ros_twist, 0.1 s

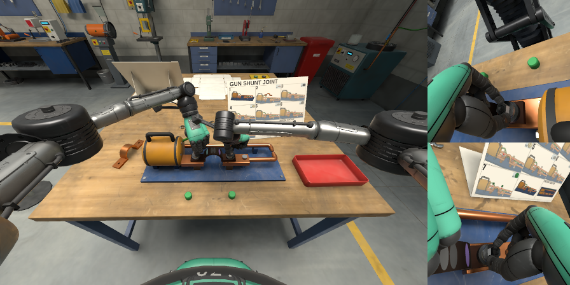R 480 -67 105, 0 1 -100, 85 -53 -1, 5, tips 15 32 125, 15 62 126, 6 43 74, -10 40 66, -21 39 60. L 478 74 104, 0 1 -100, 91 42 0, 5, tips 15 -33 125, 15 -63 126, 6 -44 74, -10 -41 65, -22 -39 59. Base. Head 0 42. Camera 103 0 522, 71 0 -70, 0 -100 0

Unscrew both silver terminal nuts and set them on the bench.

right_twist: {linear: {x: 0.000, y: 0.000, z: 0.000}, angular: {x: 0.00, y: 0.00, z: 0.59}}
right_gripper: {position: 0.000}
right_thumb: {thumb_x: 0.000, thumb_y: 0.061, thumb_z: -0.019}
right_index: {index_x: 0.009, index_y: -0.061, index_z: -0.026}
right_middle: {middle_x: 0.001, middle_y: -0.001, middle_z: -0.012}
right_ring: {ring_x: 0.000, ring_y: 0.000, ring_z: 0.000}
right_little: {little_x: -0.003, little_y: -0.001, little_z: -0.011}
left_twist: {linear: {x: 0.000, y: 0.000, z: 0.000}, angular: {x: 0.00, y: 0.00, z: 0.65}}
left_gripper: {position: 0.000}
left_thumb: {thumb_x: 0.009, thumb_y: -0.066, thumb_z: -0.019}
left_index: {index_x: 0.011, index_y: 0.064, index_z: -0.022}
left_middle: {middle_x: 0.001, middle_y: -0.001, middle_z: -0.020}
left_ring: {ring_x: 0.000, ring_y: 0.001, ring_z: -0.011}
left_little: {little_x: 0.008, little_y: 0.000, little_z: -0.010}
cmd_vel: {linear: {x: 0.000, y: 0.000}, angular: {z: 0.00}}
head: {pan: 0.00, tilt: 0.00}
